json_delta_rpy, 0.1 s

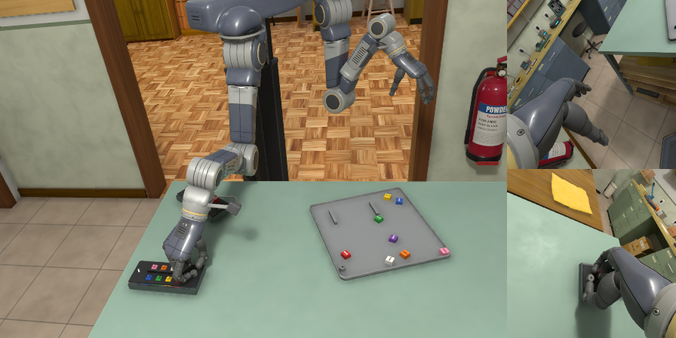R 288 -661 31, 0 0 -100, 12 -99 0, 10, tips 17 29 106, 17 64 108, 7 44 72, -10 41 63, -22 39 58. L 371 200 138, 0 0 -100, -100 0 0, 96, tips 15 12 123, 21 -106 124, 4 -106 125, -13 -107 122, -28 -104 102. Base. Camera 940 -1014 775, -62 56 -55, 72 68 -12

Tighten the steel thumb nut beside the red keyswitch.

{"right": {"position": {"x": -0.1, "y": 0.0, "z": -0.3}, "rotation": {"roll": 0.1, "pitch": -0.1, "yaw": 10.7}, "grip": 0.10, "ring": {"ring_x": 0.0, "ring_y": 0.0, "ring_z": 1.3}}}
